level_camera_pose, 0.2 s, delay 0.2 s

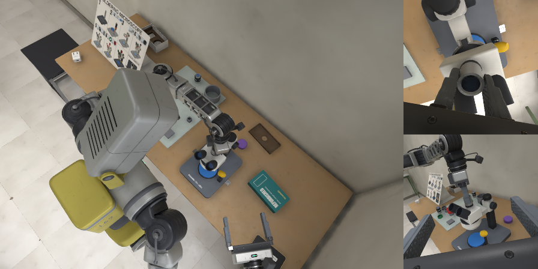R 191 810 98, -13 7 99, 99 1 12, 110. L 120 917 376, 1 100 1, 22 1 -98, 33. Base. Camera 1170, 6 90 43, 100 -7 0
R548703274487507599599501512110 L530729344501600501522501402033 B500500500

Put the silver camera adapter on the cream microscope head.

L530729344501600501442501418023
